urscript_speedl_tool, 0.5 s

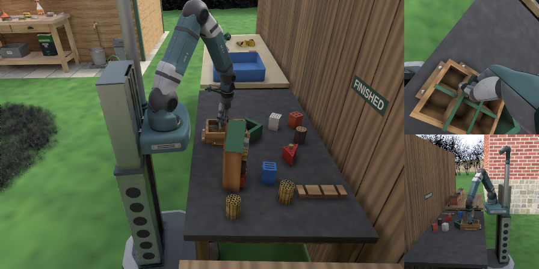R 86 698 1172, -13 80 -58, 18 60 78, 0, tips 43 52 117, 22 46 120, 5 48 120. Base. Camera 1599, -2 55 83, 100 3 0

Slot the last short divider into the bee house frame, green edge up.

speedl(in_tool([-0.001, 0.004, 0.004, 0.00, 0.00, 0.00]), a=5)
rq_move(255)
set_thumb([0.048, -0.020, -0.001])
set_index([-0.001, 0.009, 0.005])
set_middle([0.000, 0.000, 0.000])
set_base([0.000, 0.000, 0.000])
